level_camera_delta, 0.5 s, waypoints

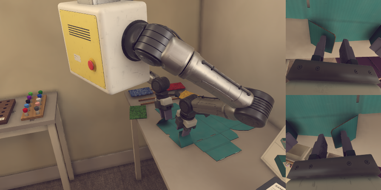R 153 701 1031, -13 95 27, 43 30 -85, 35. L 84 702 1166, 14 96 -26, 43 -30 -85, 35. Base. Camera 1565, -3 44 90, 100 6 0

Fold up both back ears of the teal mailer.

R580452471480500490518 L525452581519500510518
